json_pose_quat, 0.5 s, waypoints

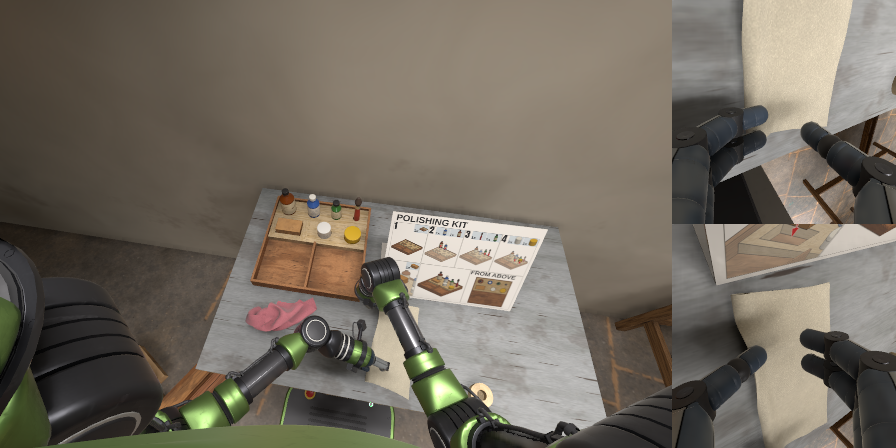R 391 -98 63, -4 -49 -87, -9 -87 49, 27, tips 0 -23 146, 12 21 147, -12 21 147. L 223 -75 62, -6 -49 -87, -14 -86 49, 27, tips 0 22 145, 12 -21 146, -12 -22 146. Base. Camera 100 12 977, 52 8 -85, 16 -99 0
{"right": {"position": [0.391, -0.098, 0.063], "rotation": [0.253, 0.966, -0.050, -0.008], "gripper": 0.027, "thumb": [0.000, -0.023, 0.146], "index": [0.012, 0.021, 0.147], "middle": [-0.012, 0.021, 0.147]}, "left": {"position": [0.223, -0.075, 0.062], "rotation": [0.252, 0.965, -0.073, -0.011], "gripper": 0.027, "thumb": [0.000, 0.022, 0.145], "index": [0.012, -0.021, 0.146], "middle": [-0.012, -0.022, 0.146]}, "base": [0.000, 0.000, 0.000]}

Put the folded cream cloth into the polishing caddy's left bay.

{"right": {"position": [0.369, -0.201, 0.126], "rotation": [0.190, 0.965, -0.179, -0.002], "gripper": 0.054, "thumb": [0.000, -0.036, 0.146], "index": [0.012, 0.035, 0.147], "middle": [-0.012, 0.035, 0.147]}, "left": {"position": [0.234, -0.079, 0.086], "rotation": [0.159, 0.916, -0.369, -0.008], "gripper": 0.047, "thumb": [0.000, 0.034, 0.145], "index": [0.012, -0.033, 0.146], "middle": [-0.012, -0.033, 0.146]}}
